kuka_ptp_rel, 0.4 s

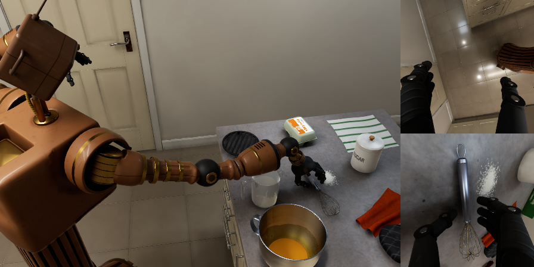R joints 56 33 33 5 -64 13, 717 -684 42, 34 -39 -86, 70 -51 51, 38, tips 0 -29 145, 23 27 146, 0 27 146, -23 27 146. L joints 27 97 123 112 -88 59, 423 380 356, 28 -23 -93, -89 -42 -17, 126, tips 0 76 145, 23 -74 147, 0 -74 147, -23 -74 147. Torso joints 798. Camera -360 -1019 1193, 58 51 -64, 62 -78 -5

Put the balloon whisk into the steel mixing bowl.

R: PTP_REL {A1 0.84, A2 -0.24, A3 -2.46, A4 -0.41, A5 1.73, A6 -0.21}
R: GRIP(38.1)
